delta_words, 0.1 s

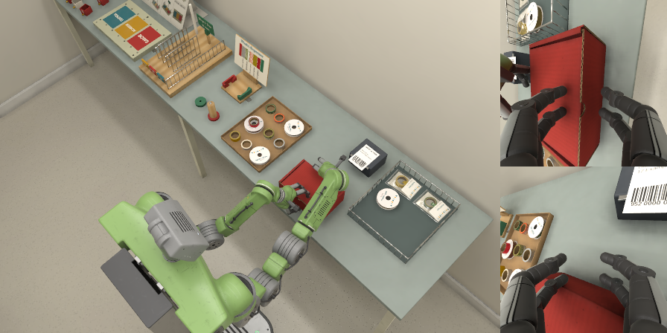R 176 1707 1014, -5 75 66, 79 43 -43, 50, tips 18 -33 147, 18 33 147, -18 33 146, -18 -33 147. L 54 1711 869, 55 80 25, -58 58 -58, 50, tips 19 33 147, 18 -33 147, -18 -35 147, -18 33 147. Base. Camera 1789, -8 85 52, 100 9 0

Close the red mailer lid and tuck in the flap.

R right 0 open 1t500500500i500500500m500500500r500500500 L down 3 tipaway 0i500500500m500508499r500500500 B500500500
